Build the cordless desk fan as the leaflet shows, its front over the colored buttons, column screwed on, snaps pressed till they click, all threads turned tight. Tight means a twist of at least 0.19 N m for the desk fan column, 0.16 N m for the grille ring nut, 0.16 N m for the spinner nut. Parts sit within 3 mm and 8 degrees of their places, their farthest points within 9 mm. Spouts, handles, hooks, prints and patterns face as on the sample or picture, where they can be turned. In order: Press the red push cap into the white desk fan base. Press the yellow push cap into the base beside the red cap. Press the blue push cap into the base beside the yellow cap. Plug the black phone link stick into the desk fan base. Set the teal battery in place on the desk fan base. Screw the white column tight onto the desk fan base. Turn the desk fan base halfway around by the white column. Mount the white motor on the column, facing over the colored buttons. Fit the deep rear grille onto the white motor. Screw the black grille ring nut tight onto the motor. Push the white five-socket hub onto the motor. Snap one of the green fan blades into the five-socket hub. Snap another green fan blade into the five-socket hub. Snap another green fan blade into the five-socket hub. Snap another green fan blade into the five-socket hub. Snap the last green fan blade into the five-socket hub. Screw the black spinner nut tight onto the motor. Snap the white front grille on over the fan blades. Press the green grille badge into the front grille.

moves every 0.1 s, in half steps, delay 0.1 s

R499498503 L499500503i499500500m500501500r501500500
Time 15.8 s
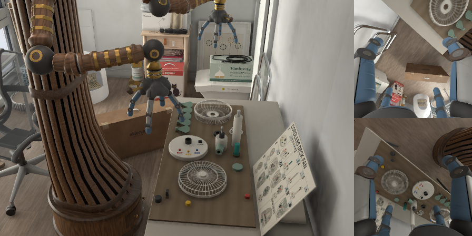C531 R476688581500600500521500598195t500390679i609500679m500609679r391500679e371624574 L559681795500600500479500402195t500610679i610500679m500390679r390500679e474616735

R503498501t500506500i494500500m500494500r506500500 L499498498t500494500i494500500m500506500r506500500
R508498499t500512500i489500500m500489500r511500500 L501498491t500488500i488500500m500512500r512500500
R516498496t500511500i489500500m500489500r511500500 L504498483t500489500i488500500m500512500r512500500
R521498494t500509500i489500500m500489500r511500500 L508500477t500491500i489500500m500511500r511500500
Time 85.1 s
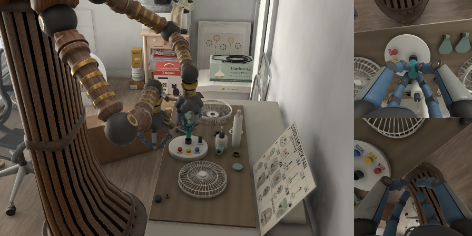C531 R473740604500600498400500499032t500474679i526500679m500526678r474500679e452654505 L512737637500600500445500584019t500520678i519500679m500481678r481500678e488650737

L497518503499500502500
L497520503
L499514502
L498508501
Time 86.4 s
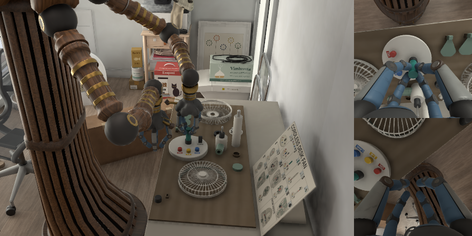C531 R473740604500600498400500499032t500474679i526500679m500526678r474500679e452654505 L512742637499600499445500584019t500520678i519500679m500481678r480500678e486652737

hold
hold
L498508501
L498518501
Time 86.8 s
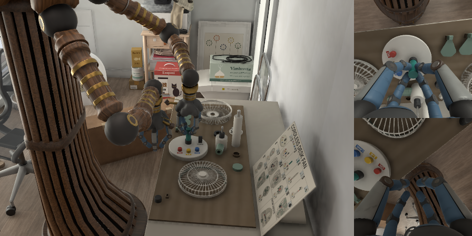C531 R473740604500600498400500499032t500474679i526500679m500526678r474500679e452654505 L512743637499600499445500584019t500520678i519500679m500481678r480500678e486652736

L498518501
L498514501
L498508501
hold
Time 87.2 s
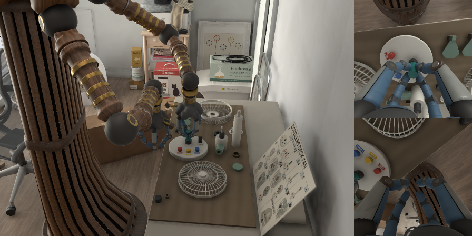C531 R473740604500600498400500499032t500474679i526500679m500526678r474500679e452654505 L512746637499600500445500584019t500520677i519500679m500481678r481500678e485653736

hold
R505492495506508500500t500494500i505500500m500506500r494500500 L498500501t500489494i481499489m500517490r518501490
R511484489514518498500t500488500i511500500m500511500r488500500e471488464 L498498501t500501500i499500500m500501500r501500500
R517478481525532499500t500484500i516500500m500516500r484500500e448478442 Li501500500m500499500r499500500
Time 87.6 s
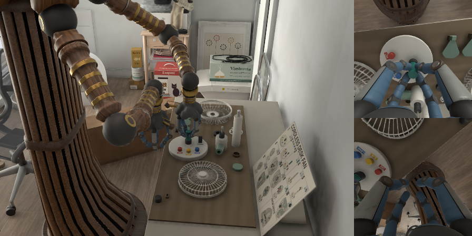C531 R475738603501600505400500509047t500466679i532500679m500532678r468500679e449653501 L512746637499600499445500584022t500521678i520500679m500480678r479500679e485653736

R520474476534542503500t500483500i518500500m500518500r482500500 Lt500501500i501500500m500499500r499500500
R522470473541546505500t500487500i515500500m500515500r485500500 Lt500501499i501500499m500498499r499500499
R522470473544550510500t500492500 L498494501t500502499i502500499m500498499r498500499
R523470473546552516500 L498490501t500510500i511500499m500490500r490500499
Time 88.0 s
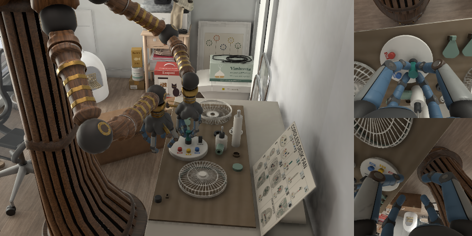C531 R479732599502595530408489538077t500451679i548500679m500548678r452500679e426652488 L512746637499600499445500584025t500523677i522500679m500478678r477500678e485653736

R525470472549554519500e375518477 L501484502t500515501i516500500m500485501r484500500
R527470472553556527500e380526494 L501466502m500486501r486500501
R529468469558558536500e393532510 L499444502
R531466469561558545500e413538524 L507430502500486500500
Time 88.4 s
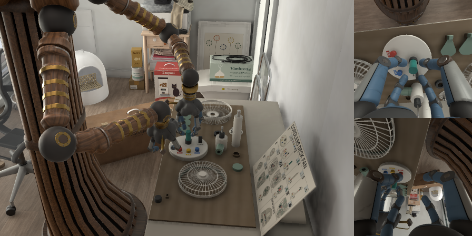C531 R486724592504573568442447561080t500450679i550500679m500550678r450500679e400656485 L512736637499600499444500583055t500538678i537500679m500463679r463500679e487651737

R531466469560552552500 L522422504501462502500r499500500e509486504
R529466471561546555500 L540414508501438502500e508492498
R533464470564542565500 L565408511501414502500e507498490
R537460469567538577500 L591404512502396501500e512500476
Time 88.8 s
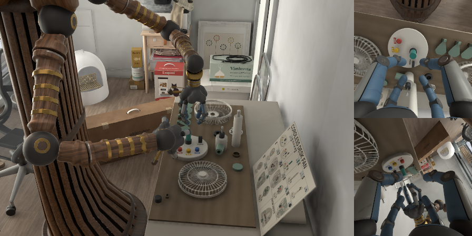C531 R493716586507542590488411543080t500450679i550500679m500550678r450500679e390666493 L521720638499600499415499552056t500538678i538500679m500462679r462500679e488649738

R537458469568528585500 L607410511502388501500e521494465
R537456469564520586500 L615420509502386501500e529488456
R537454469548512582500 L624432506502386499500e535482448
R534456472531504572500 L628446505501388498500e539476441
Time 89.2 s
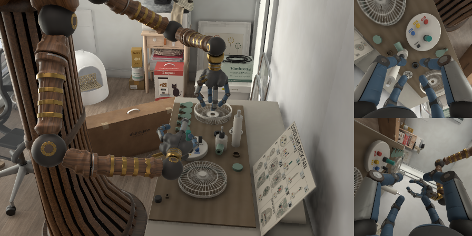C531 R503704578511503599557418496080t500450679i550500679m500550678r450500679e395670498 L549701640498600499408498461056t500538678i538500679m500462679r462500679e494647729

R522466483516500548500 L626468504503392497500e538476437
R512478492507500525500 L613494503503400495500e532482437
L580526502503420495500e514498448
R499496502 L547546505501442496500e502512464
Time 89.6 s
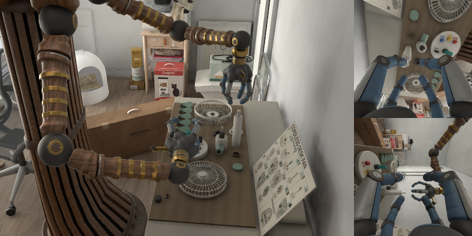C531 R506700575511499599570429492080t500450679i550500679m500550678r450500679e400667495 L570701640498600500448499415056t500538678i538500679m500462679r462500679e500643716

L520546505501470496500e495516481
R497498503498500501500 L505532503
R497498503
L496504501499500498500
